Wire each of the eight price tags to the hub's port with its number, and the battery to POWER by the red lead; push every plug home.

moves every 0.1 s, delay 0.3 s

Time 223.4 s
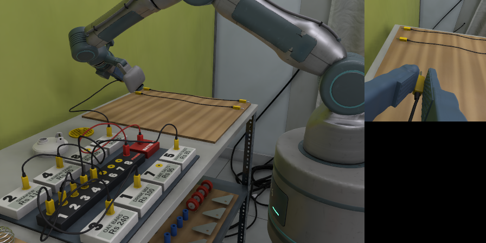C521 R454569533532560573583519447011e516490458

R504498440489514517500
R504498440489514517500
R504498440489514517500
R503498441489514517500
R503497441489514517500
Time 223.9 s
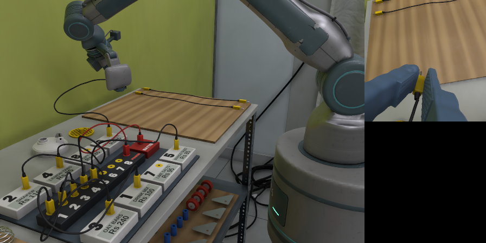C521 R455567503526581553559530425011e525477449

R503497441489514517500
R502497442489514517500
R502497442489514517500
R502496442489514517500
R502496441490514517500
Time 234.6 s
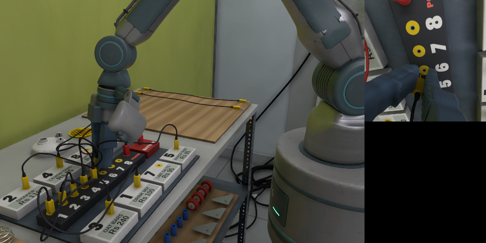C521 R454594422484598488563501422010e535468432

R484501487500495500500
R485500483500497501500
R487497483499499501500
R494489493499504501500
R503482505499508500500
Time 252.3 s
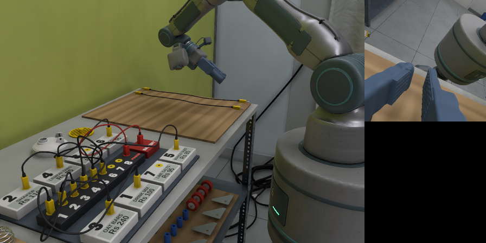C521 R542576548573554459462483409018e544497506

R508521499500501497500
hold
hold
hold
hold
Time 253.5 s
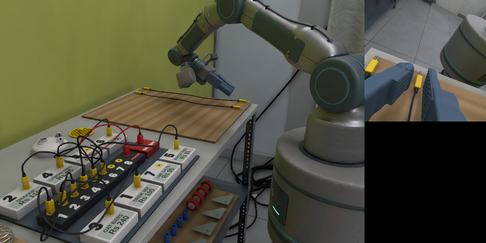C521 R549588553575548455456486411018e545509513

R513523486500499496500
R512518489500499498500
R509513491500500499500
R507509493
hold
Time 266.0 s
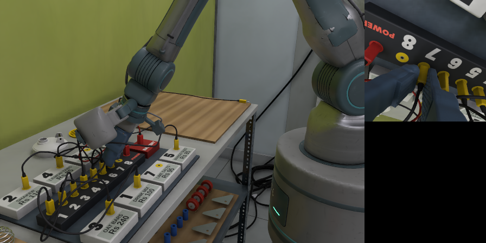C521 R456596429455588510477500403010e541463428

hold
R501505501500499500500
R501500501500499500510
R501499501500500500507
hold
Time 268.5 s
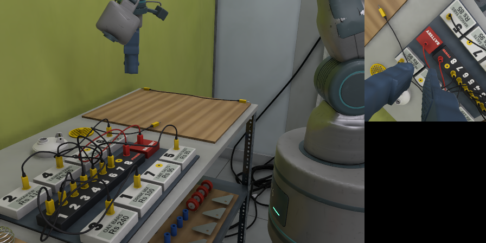C521 R471546460502599517519516403018e557454439

R503528549510483473500
R503533546510482473500
R503539540510482473500
R503542534510483473500
R504546528509484475500
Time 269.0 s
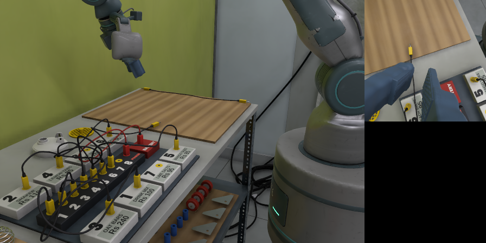C521 R473557486539584537556510418017e532471446

R505547524508485479500
R507544518507488484500
R508537512505491488500
R506522506503495493500
hold
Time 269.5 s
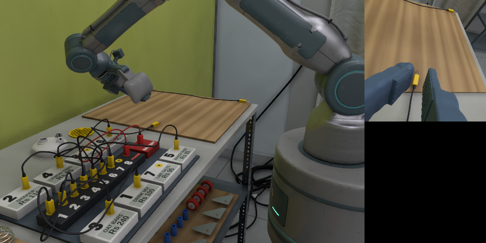C521 R474580502556556561577490437018e513491449

R501500500
hold
hold
hold
hold
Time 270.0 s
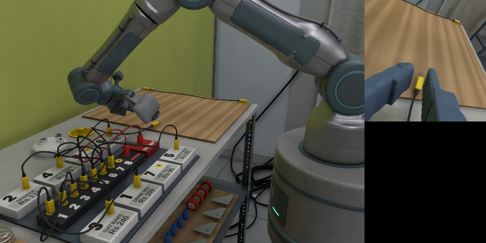C521 R476589504557549566580486442017e510496449

R500498499
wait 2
R501499499
hold
R505505501501501500500
R513515504501503500500
R517521506501503500500
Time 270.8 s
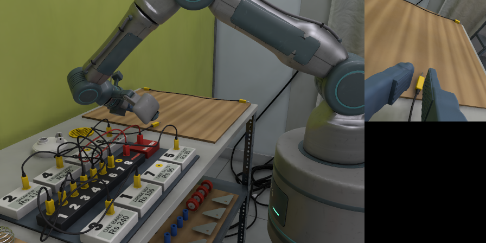C521 R475589504557549566580486442017e510496449

R516520507501503500500
R512516505
R508512504
R505506502
hold
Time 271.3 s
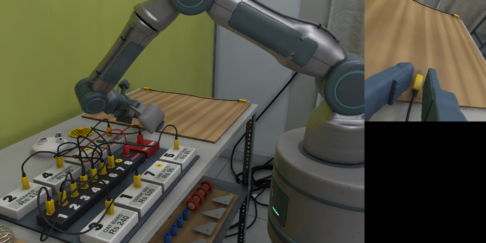C521 R481597507560547564577487438017e508500452

R503500500
hold
hold
R502500499499500500483
hold
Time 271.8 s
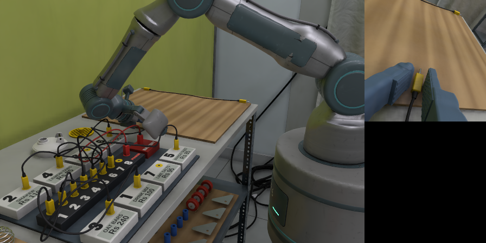C521 R483600508560548565577487438017e508500452

hold
hold
hold
hold
R501495498500501500500
R501484496501501502500
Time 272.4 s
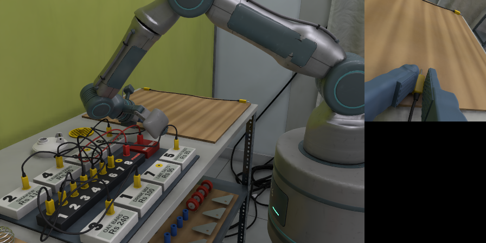C521 R483600508560548564577487438010e508500452

R501473492500503505500
R502467486499506510500
R503465480497510515500
R503464475496513519500
R503465472496515522500
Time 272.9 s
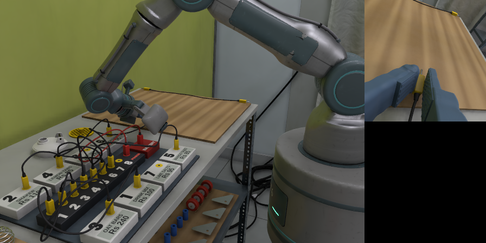C521 R483593506559551562576491436010e513492451

R503468469495517524500
R503472464495517525500
R503477460495517525500
R503482457494517525500
R503488456494517526500
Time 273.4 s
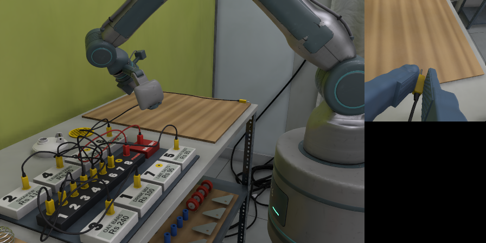C521 R484576491548576544556512418010e532470447

R503493455494517526500
R503496454494517526500
R503497454494517526500
R503496454495517526500
R503497455495517525500
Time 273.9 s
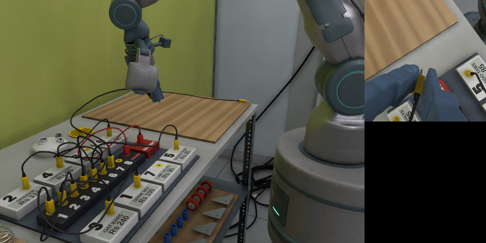C521 R486569468518595526520523405010e555455440

R503499455494516525500
R503501459494515523500
R503504464496512519500
R503509470497510515500
R502513475497508512500
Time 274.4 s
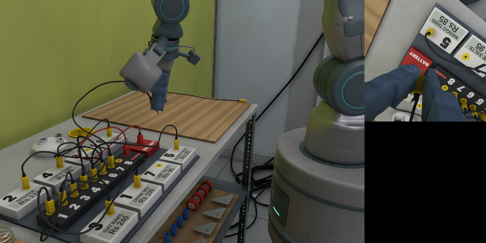C521 R487569445479596519480515403010e577448434

R502516481497506510500
R503518486498504508500
R503520491499503506500
R502523496499503503500
R501519498
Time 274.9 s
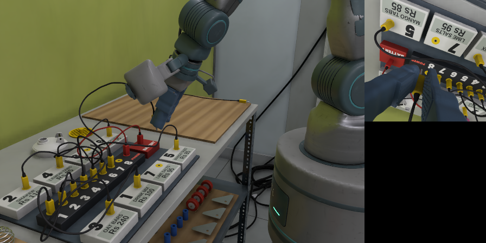C521 R487575431459589519463503407010e577449431

R501509499
hold
hold
hold
R500499501
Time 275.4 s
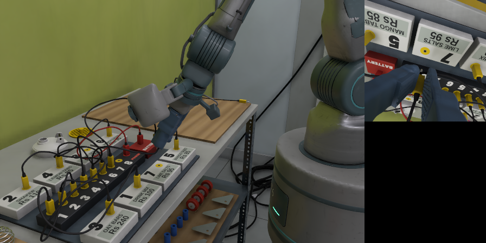C521 R487584429456588520460501408010e570450429

hold
R500499502
hold
R501499501
R501499500500500501500
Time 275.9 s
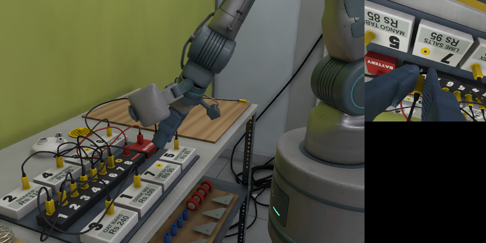C521 R487584429456588520460501408010e570450429

hold
R501498500
R500494501
R499488502
R501483501
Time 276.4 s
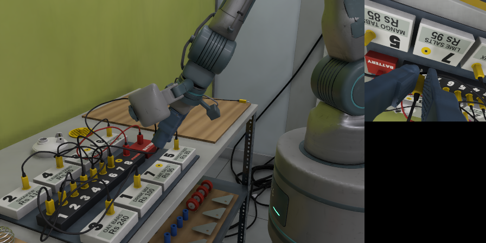C521 R487584429455587520460500408010e570450429

R502481499
R502487499
hold
hold
hold
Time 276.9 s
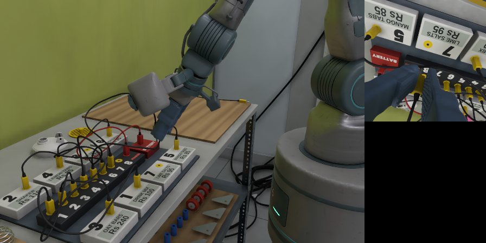C521 R487577429455587520460500408010e577449430

R502499500
hold
R506498498499500499500
R513496495498500499500
R517498493498500498500
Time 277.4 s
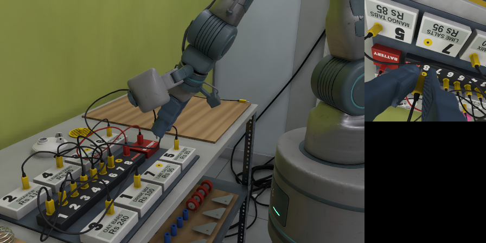C521 R487577429456587520460500408010e577449430

R518503493498500496500
R513512495498500496500
R506518498
R500519501
R494516503500500501500
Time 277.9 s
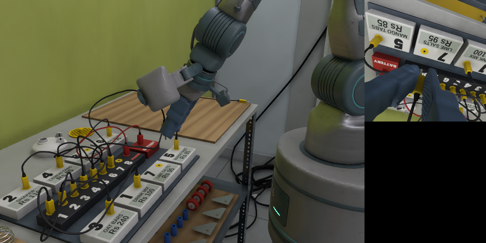C521 R494577427459590517460499408010e580448431

R491511505501500502500
R490507505501500503500
R490505505501500503500
R491504505501500503500
R493502504501500503500
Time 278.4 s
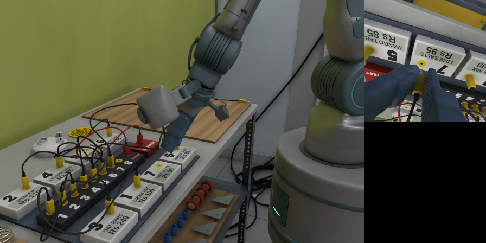C521 R491586428459589517460499408010e570450428

hold
R500498501
hold
hold
R501499500
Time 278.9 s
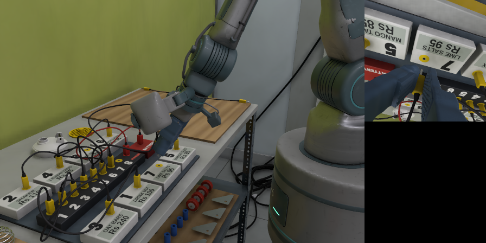C521 R488588429455587518460499408010e566451428

R501504500
R502513500501500501500
R502516500
R502512499
R502508500
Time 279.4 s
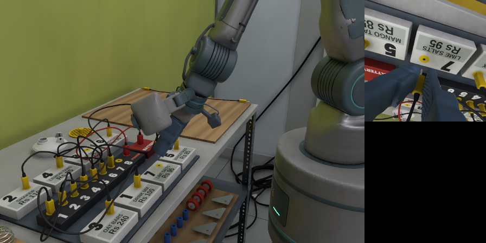C521 R488591429455587519460499408010e563452427

R502507500
R501505501
hold
hold
hold
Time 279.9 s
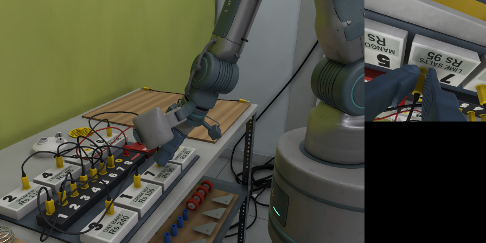C521 R488595429454587519460499408010e558454426

R501504501
R501507501
R501507501500500498500
R501506501499500496500
R502507501497500493500
R503507501496500492500
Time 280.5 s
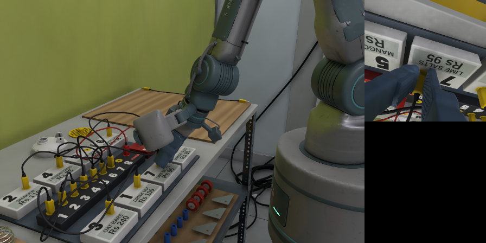C521 R488596429454586519460499408010e557455425

R503507500496500491500
R502507501495500490500
R502506500495500490500
R501506501496500491500
R501506501496500490500
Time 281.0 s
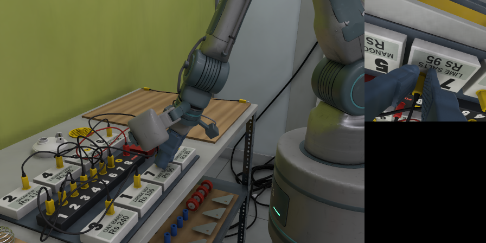C521 R488597429464592516460500408010e556455427

R502507501494500487500
R502508500493500486500
R502509500496499493500
R501510500499499500500
R501510500500500502500
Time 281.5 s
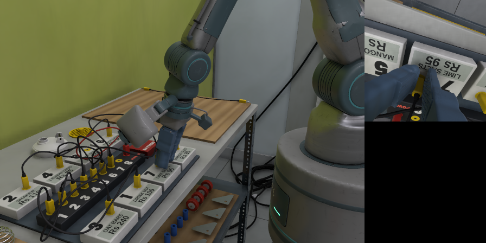C521 R490597428482598508460500408010e553456430

hold
hold
hold
R501504500500500499500
R501500500500500500510
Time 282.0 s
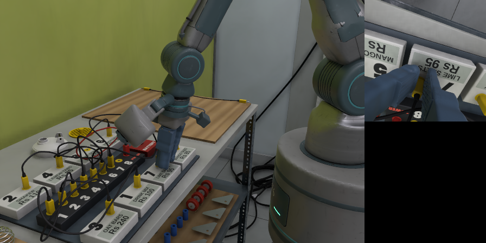C521 R490598428482598507460500408010e554456430

R501499500500500500507
hold
hold
R502497500
R505487498
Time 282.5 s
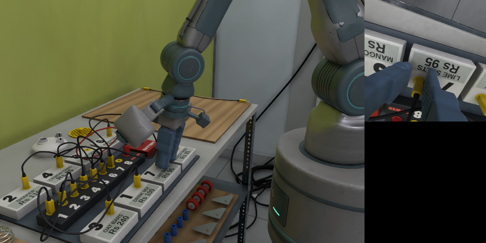C521 R490598428482598508460500408017e554456429

R508475496
R511461495
R511452495
R510447496
R510446497
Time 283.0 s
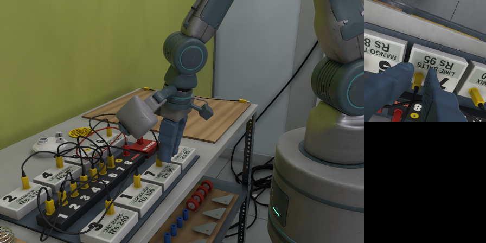C521 R493588427482598508460500408017e564452430

R512447502499500499500
R515451510499499498500
R518464526498499495500
R520480541498499492500
R519495550497499490500
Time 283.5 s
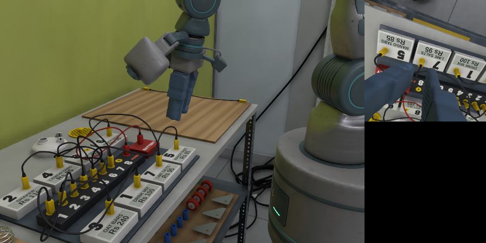C521 R499561427483598507460500408017e589447434

R519505553496499488500
R520510554496498486500
R521510554496498486500
R521510553496498486500
R521510553496498486500
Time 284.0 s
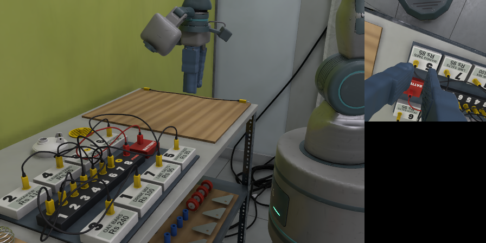C521 R509558452501600499463500407017e589447436

R521510553496498485500
R521510554497498485500
R521510554497498486500
R521509553496497486500
R521509553496497486500
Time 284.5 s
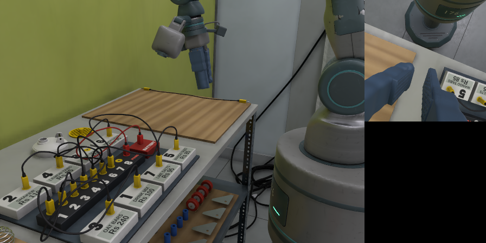C521 R520563479527596490466500406017e573450448

R520510553496498485500
R521510553496498485500
R521509552496497486500
R521509552496497486500
R521509552496497486500
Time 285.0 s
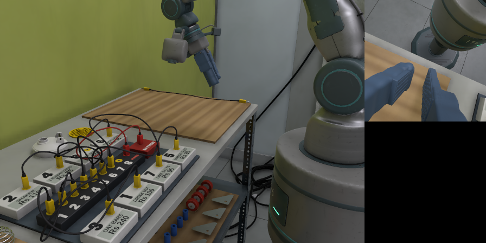C521 R530568507550585483470499405017e558460467

R521509553496497485500
R521509553496497485500
R520509553496497486500
R521509552496497486500
R521509552496497485500
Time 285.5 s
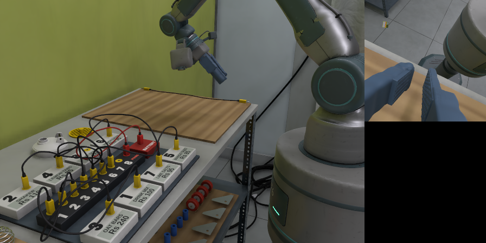C521 R540572535570568478473497404017e548477489

R521510552496497485500
R521514551496497487500
R522520545497497489500
R520528530498498491500
R516531514498498493500
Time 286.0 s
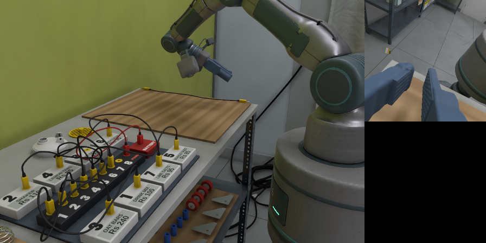C521 R550577563585547476476495403017e543502509

R510522504499498496500
hold
hold
hold
hold
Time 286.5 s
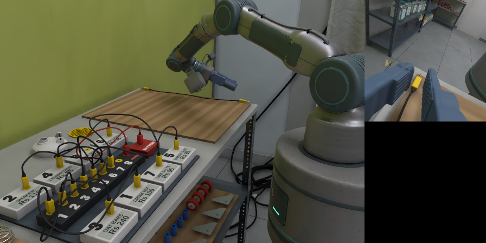C521 R556588571590537476477494403017e543518516

hold
R502499498
R502499497
hold
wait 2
R509508497499503503503
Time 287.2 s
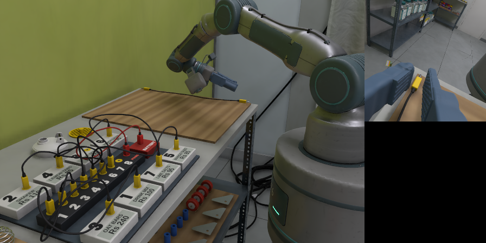C521 R557588571590538477477494403017e543517516

R517518494498506506500
R519521493498506506500
R514517492499504505500
R510513493
R507509495
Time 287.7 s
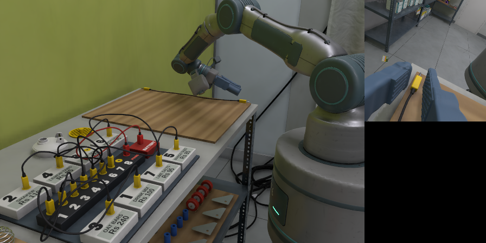C521 R562594569586542470472490405020e547517518

R504504497
R502501498
hold
hold
R501498499500501500480
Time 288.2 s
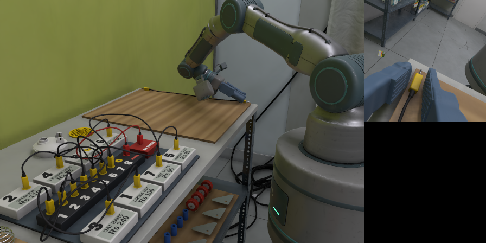C521 R565599567584544469471489405020e548517519

hold
hold
hold
R501497499
R499487497501499501500
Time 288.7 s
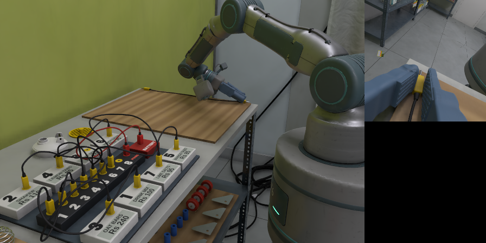C521 R565599567584544468470489405010e548517519

R497475494
R492463487502501504500
R487457481504502507500
R482455475506503509500
R479457471506504511500
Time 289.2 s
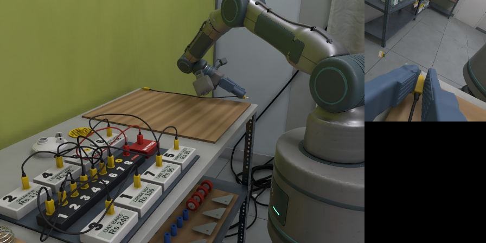C521 R563590565583547469471490405010e549508515

R475464466506504512500
R472472461507504513500
R468482457507504513500
R466490455507505513500
R466495455507505513500
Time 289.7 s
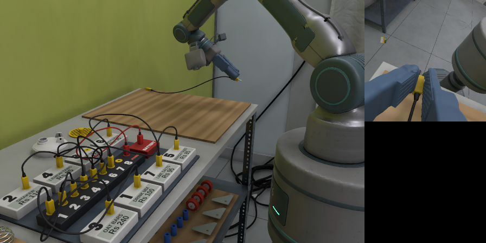C521 R550571549570566473467496406010e552482498

R466498454507504514500
R466499454507504514500
R465499453507504514500
R465498454507504514500
R465498454507504513500
